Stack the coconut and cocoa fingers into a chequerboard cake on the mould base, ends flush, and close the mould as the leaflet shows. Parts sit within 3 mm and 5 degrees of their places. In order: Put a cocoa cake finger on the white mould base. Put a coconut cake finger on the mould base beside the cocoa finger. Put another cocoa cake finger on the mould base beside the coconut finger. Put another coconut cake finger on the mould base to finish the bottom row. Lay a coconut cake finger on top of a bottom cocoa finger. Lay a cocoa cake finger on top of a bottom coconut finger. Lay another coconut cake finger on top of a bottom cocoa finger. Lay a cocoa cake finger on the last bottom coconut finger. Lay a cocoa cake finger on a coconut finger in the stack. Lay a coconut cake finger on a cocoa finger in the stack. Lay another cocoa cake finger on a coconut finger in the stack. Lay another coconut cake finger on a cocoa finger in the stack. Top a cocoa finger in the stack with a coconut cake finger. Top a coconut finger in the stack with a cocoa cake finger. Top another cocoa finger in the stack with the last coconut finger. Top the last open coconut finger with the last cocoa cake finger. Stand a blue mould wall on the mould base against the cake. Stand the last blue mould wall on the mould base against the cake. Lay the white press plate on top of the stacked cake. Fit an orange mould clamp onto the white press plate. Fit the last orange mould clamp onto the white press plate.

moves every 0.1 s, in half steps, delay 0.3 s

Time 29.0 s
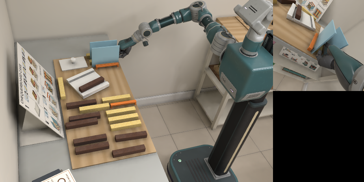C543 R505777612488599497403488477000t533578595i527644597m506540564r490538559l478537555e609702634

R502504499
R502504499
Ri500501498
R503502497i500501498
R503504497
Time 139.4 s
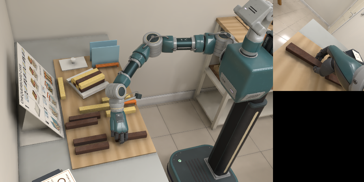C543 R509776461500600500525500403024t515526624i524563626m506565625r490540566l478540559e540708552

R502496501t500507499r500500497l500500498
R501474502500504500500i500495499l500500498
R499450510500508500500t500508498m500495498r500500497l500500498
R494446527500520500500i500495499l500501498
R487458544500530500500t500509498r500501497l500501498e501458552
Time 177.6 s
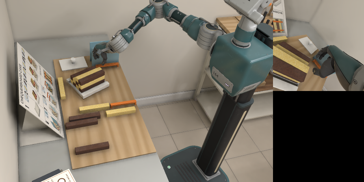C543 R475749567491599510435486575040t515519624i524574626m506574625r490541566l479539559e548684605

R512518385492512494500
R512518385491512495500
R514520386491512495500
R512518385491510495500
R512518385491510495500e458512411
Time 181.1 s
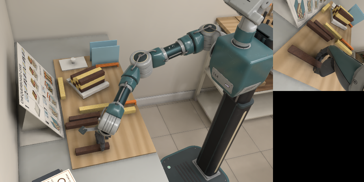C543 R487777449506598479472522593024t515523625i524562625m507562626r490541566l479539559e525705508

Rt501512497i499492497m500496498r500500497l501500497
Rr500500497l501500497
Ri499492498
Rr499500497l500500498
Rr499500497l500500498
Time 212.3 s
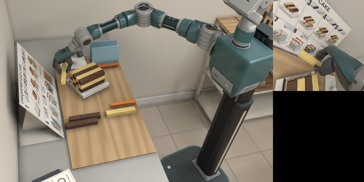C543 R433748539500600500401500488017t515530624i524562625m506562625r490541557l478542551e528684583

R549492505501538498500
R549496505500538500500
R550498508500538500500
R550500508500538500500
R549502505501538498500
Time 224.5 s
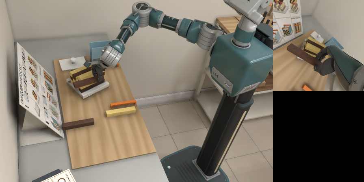C543 R476743528500600500451501587017t515530624i524562625m507561625r490542556l478542551e524682575

R508486607502482501500
R507496596502482501500
R506516566500488500500
R504528536500494500500
R503522513
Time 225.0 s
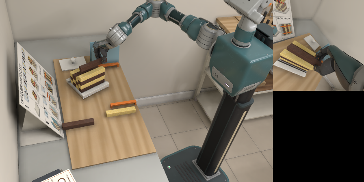C543 R477738556500600500437500578017t515530624i524562625m507561625r490543556l478542551e542681600

hold
hold
hold
hold
hold
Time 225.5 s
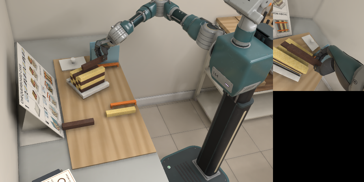C543 R478742563500600500434500575017t515530624i524562625m507561625r490543556l478542551e549683606

R504514497496498503500
R505530494491498504500
R507536495494498504500
R506532496
R505524496
R504516497
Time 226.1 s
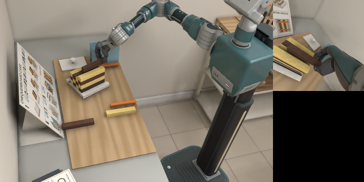C543 R478746563499600496433502575017t515530624i524562625m507561625r490543556l478542551e550683607

R503508499
R503506499
hold
hold
hold
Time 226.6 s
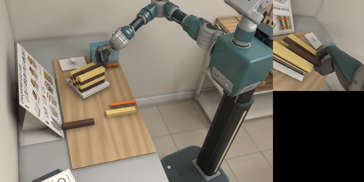C543 R478752562498600496433502574017t515530624i524562625m507561625r490543556l478542551e550684607

Rt500504499i500498500m500498500
Rt500501500i500500501m500499500
Rt500499500i500501500m500501500
Rt500498500i500502499m500502499
Rt500498499i500502499m500502499
Rt500498500i500503500m500503500
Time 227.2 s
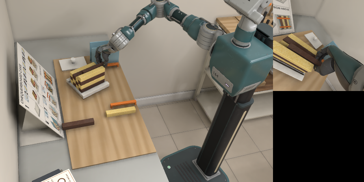C543 R478752562498600496433502574018t515529624i524563625m507562625r490543556l478542551e549684606

Rt500492500i500509501m500510501r500498504l500500502
Rr500499504l500499503
Ri500507500r500498507l501498506
hold
Rr500500503l500500503
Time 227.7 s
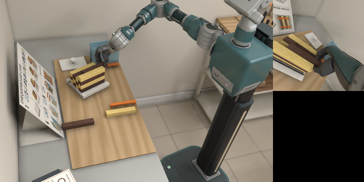C543 R478752562498600496433502574027t515525624i524567625m507567625r490543556l478542551e549684607

Rr500500502l500500502
Rr500500502l500500502
hold
R511496505r500500502
R521496515502500501500r500499501
R535494525505500503500
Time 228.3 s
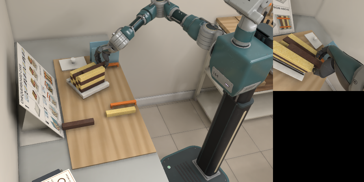C543 R478752562498600496433502574040t515519624i524574625m507574626r490541565l479540559e549684607

R543496529511500505500l500499501
R531498536516502508500
R499500545520502510500
R477502536516502508500
R475502510509500505500
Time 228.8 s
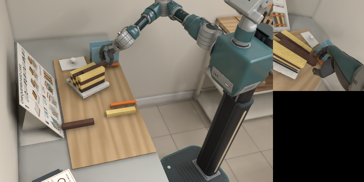C543 R485751568496600501433496574040t515519624i524574625m507574626r490540566l478539560e555684610

R481498488
R486496484
R488498485
R489498487
R487498486
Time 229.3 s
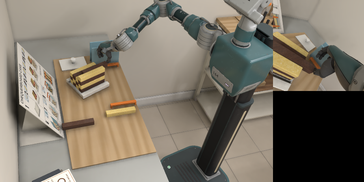C543 R480752572491599510434486574040t515519624i524574625m507574626r490540566l478539560e554685610

R487498486
R488498485
R488498485
R489498487e483494489
R494498490
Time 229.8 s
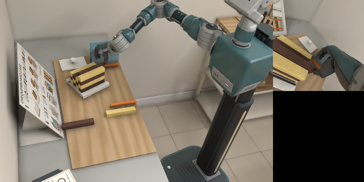C543 R476752569491599510434486574040t515519624i524574625m507574626r490540566l478539560e550685607

R498496495
R501498498
hold
hold
hold
hold
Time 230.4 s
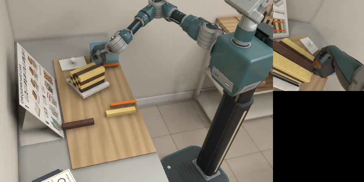C543 R473752567491599510434486574040t515519624i524574625m507574626r490540566l478539560e546684604

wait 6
R502496501
hold
hold
hold
hold
hold
R509484505
R513470505
R518458496500502500500
R522458475501506498500
R535472446501512494500
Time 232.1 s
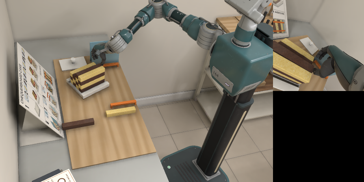C543 R473750567491599510434486574040t515519624i524574625m507574626r490540566l478539560e547684605

R547488421502514492500
R557500408501518489500
R560504401502520488500e436498436
R563506400502520488500e437498429
R563506400501518489500e440496424
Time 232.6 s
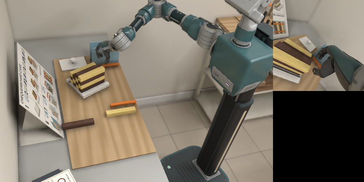C543 R481743559495599511439488578040t515519624i524574625m507574626r490540566l478539560e543683602

R563506400499518488500
R563508400497520487500
R563514400497520487500
R561524403499520488500e457460395
R557538408499518488500e465456394
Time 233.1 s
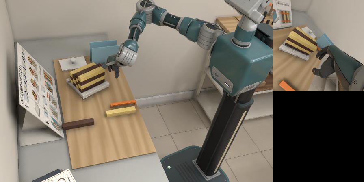C543 R497744534506599512452492587040t515519624i524574625m507574626r490540566l478539560e528683583

R552552417498518490500e473470396
R543568434497514492500e481506418
R530576455496510494500e488528440
R517570475e493538465
R508550488498502499500
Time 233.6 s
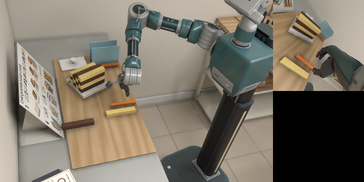C543 R512752510518598509466497594040t515519624i524574625m507574626r490540566l478539560e518675556

R506528496
hold
hold
hold
hold
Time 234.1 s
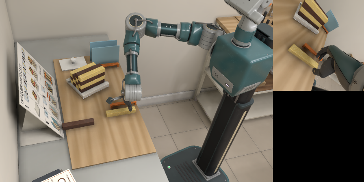C543 R516767504522597507471499596040t515519624i524574625m507574626r490540566l478539560e517682547

R501494498
R501480498e500482500
R503464499e500466500
R503450499e499454502
R504446500e500452504
R503448499e499452502
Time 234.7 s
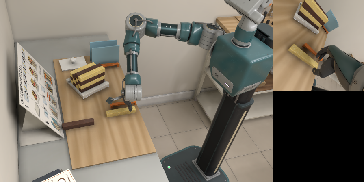C543 R516766504522597507471500596040t515519624i524574625m507574626r490540566l478539560e517681547

R503460499e499458497
R503478499e499474497
Re501488498
hold
hold
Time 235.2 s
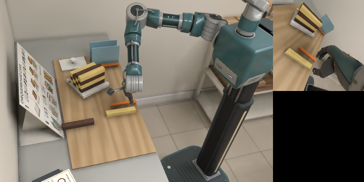C543 R516754504521597507471500596040t515519624i524574625m507574626r490540566l478539560e517668547

hold
R503498499502500501500
R504504502508498502500
R505518503513496505500
R505546503515496506500
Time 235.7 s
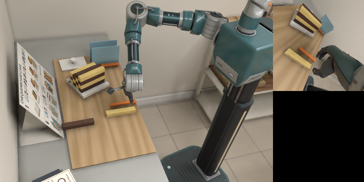C543 R516753504521597507471500596040t515519624i524574625m507574626r490540566l478539560e517667547

R505570503513496505500
R505568503
R504550502504500502500
R502526501
hold
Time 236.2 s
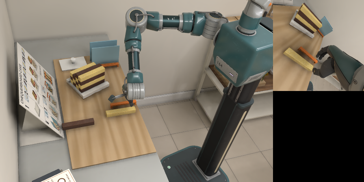C543 R517761505518597517469489594040t515519624i524574625m507574626r490540566l478539560e516673540

hold
hold
hold
R503520499t500505500i500496500m499494499
R503542499497498501500
R504546502
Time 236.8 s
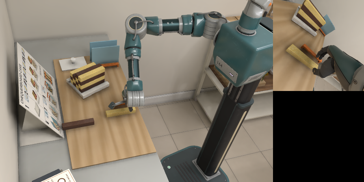C543 R517768505518597519469488594040t515519624i524574625m507574626r490540566l478539560e517677538

R501534503t500504500i500496500m500496500e503516490
R502518501m500496500
Rt500503500i500496500m500496500
Rt500504500i500496500m500496500
Rm500499500
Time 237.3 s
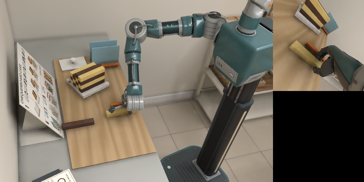C543 R517777506518597518468489594030t515524624i524570625m506568625r490540566l478539560e517682536

Rt500499500i500496500m500501500
Ri500496500
Rt500505499i499500500m500498499l501500499
Rt500511498i499499500m500495499r500501498l501501498
Rt501513497i499498499m500494498r500500497l501500497
Rt501510498i499496499r500500497l501500497
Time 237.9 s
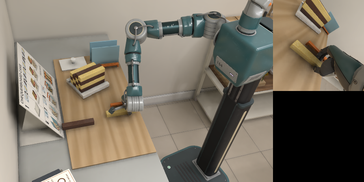C543 R517777505518597517468489594024t515526625i524564625m506565625r490540566l478539560e517682536

Ri499495498m500494498r500500497l501500497
Rr500500497
Rr500500497l500500498
R503494499t500509498r500500497l500500498
R502472501
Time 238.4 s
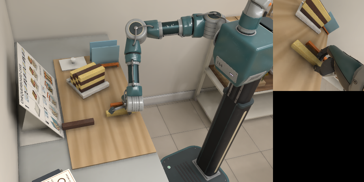C543 R517777505518597517468489594019t515530624i523564625m506563625r490540562l480539556e517682536

R500446504r500501497l500501498
R491422518500498500500
R481412533500494500500
R465414554500488500500r499501499l500501499e499434567
R456426572502486501500
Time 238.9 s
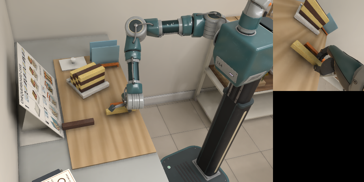C543 R516772506517597517468489594017t515530624i523563624m506562624r491540559l479539553e517679538

R448440583502484501500
R445452589503482499500i500497500r500501499l500501499
R442460591501482498500
R441464593500482500500e534470587
R443466594500480500500e542486594
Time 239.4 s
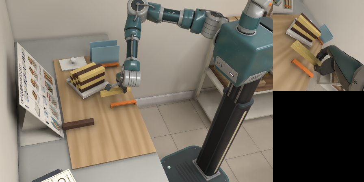C543 R506753520515597519459489590017t515530624i523563624m506562624r490541557l479541552e518664556

R443464592502480501500e546500594
R443466594502482501500e549516588
R441468593501482503500e551516580
R445476589500482500500e549524570
R453486579500484500500e543524556
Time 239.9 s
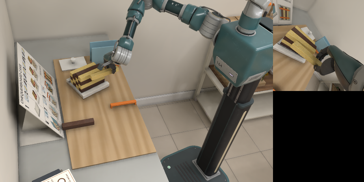C543 R490744544513597521443490582017t515530624i523563625m506562624r490542556l478542551e527660580

R467508555501488503500e526516532
R480524530501492503500
R493520510
hold
hold
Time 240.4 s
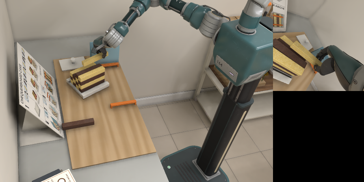C543 R476740565509597522432490573017t515530624i523563625m506562624r490542556l478542551e538664596

hold
hold
R503498499
hold
hold
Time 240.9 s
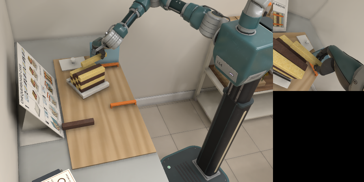C543 R475742567509597523431489572017t515530624i523563625m506562624r490542556l478542551e538665596

R499518502494500504500
R498536504488498505500e508520511
R501542503491498504500e504520509
R503534499e496514495
R503524495e494506490
R505516496e495506493
R504508497e497504496
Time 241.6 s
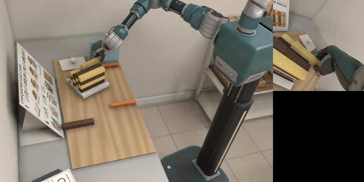C543 R475748567506598518431492572017t515530624i523563625m506562624r490542556l478542551e539667597

R503504499
hold
hold
hold
Rt500504499i500498499m500498500
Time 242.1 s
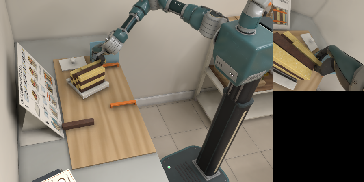C543 R475753567506598517431491572017t515530624i523563625m506562624r490542556l478542551e538668596

Rt499500500i500499500m500499500
Rt500499500i500501500m500501500
Rt500499500i500502500m500502500
Rt500498500i500503500m500503500
Rt500498500i500503500m500503500
Rt500492500i500508500m500508500r500500503l500499503
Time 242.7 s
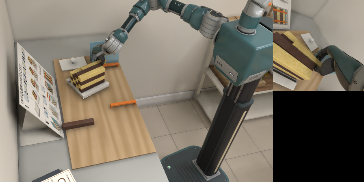C543 R475753567506598517431491572020t515528625i524564625m506563625r490542556l478542551e538668596

Rt500492500i500508500m500508500r500499503
Rr500498507l501498506
Rm500503500r500499505l500499503
Rr500500504l500500503
Rr500500502l500500502
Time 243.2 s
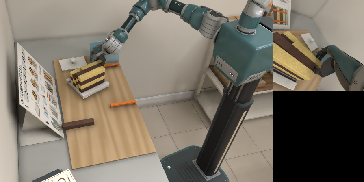C543 R475753567506598517431491572037t515521625i524573625m506572625r490541559l478541554e538668596

Rr500500502
Rr500500502
R512496506503500504500r500500502l500500501
R527494518503500511500
R543494529506500519500
R555494537508500529500l501499501
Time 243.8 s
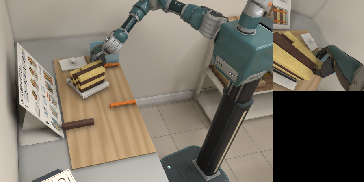C543 R475753567506598518431491572040t515519624i524574625m506574625r490540565l478540558e538668596

R542494542509500534500
R507492547510500532500
R482492536508500524500
R476494512
R482498491
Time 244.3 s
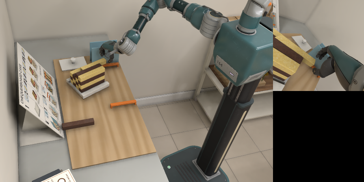C543 R483751576485596523435472571040t515519625i524574625m506574625r490540566l479539560e547670605

R484498483
R488498485
R487496486
R487498486
R487498486
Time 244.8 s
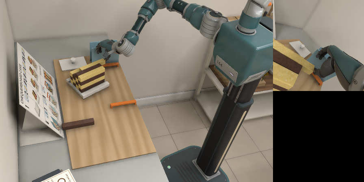C543 R477750577477594526438466570040t515519624i524574625m506574625r490540566l479539560e547671604

R488498485
R488496485
R488498485
R488498485
R489498487
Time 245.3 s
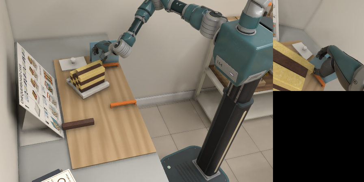C543 R473750574478594526438466570040t515519624i524574625m506574625r490540566l479539560e543671601

R491498491
R496498494
hold
hold
hold
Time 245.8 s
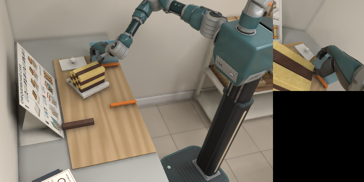C543 R470750571477594526438466570040t515519624i524574625m506574625r490540566l479539560e540671598

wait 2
R509486505
R513470505
R511458492498502499500
R504456471496506498500
R499472436494510495500
R497488406488512492500
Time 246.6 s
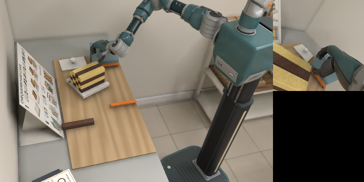C543 R471747572477594526438466570040t515519624i524574625m506574625r490540566l479539560e541670599

R495500387487514491500
R497502384487514491500
R498506382485514490500e443502410
R499504385485516490500
R497502384484516492500
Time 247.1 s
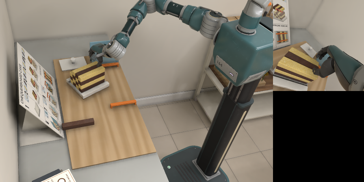C543 R470743551485597519443476579040t515519624i524574625m506574625r490540566l479539560e533670589

R499506385484516492500
R499508385484514492500e468514405
R499508385484514492500e473512403
R499512385483514494500
R500520387483516494500
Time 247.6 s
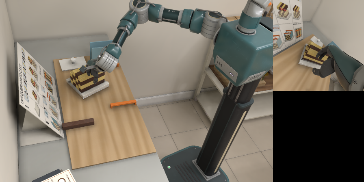C543 R470745521496600508454491588040t515519624i524574625m506574625r490540566l479539560e521672567

R500538392485514494500
R499552401486512497500
R500568421488510498500
R501576446492508498500e515544431
R501570471496504500500e513536448
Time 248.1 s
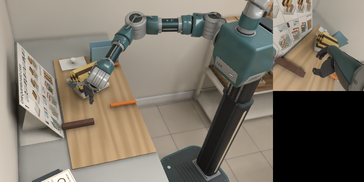C543 R469751492503600494465506594040t515519624i524574625m506574625r490540566l479539560e517677542

R502552488
R504526497
hold
R503498499
hold
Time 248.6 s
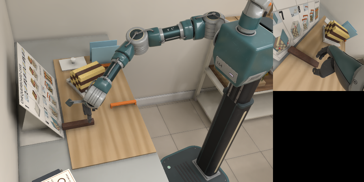C543 R469768481504599489470512595040t515519624i524574625m506574625r490540566l479539560e519687526

hold
hold
R501522507498498499500t500503500i500497500m500498500
R498544512t500506500i500495500m500495500
R501548512
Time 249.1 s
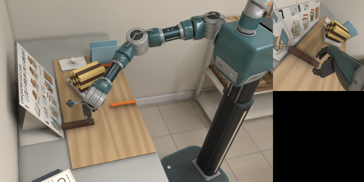C543 R469768481503599489470512595040t515519624i524574625m506574625r490540566l479539560e520688526

R502530501t500505500i500495500m500495500
R505514498t500504500i500495500m500495500
Rt500504500i500495500
Rt500505500i500495500m500495500
R502498501t500500499i500497500m500495500
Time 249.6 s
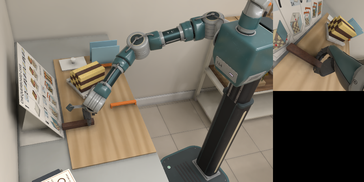C543 R468777483504599488469513594028t515525625i524568625m506568625r490540566l479539560e521693525

Rt500502500i500499500m500499500
Rt500507498i500498499m500499499r500500499l500500499
Rt501512497i499496498m500498498r500500497l500500497
Rt501512497m500497498l501500497
Rt501510498i499494499m500495499r500500497
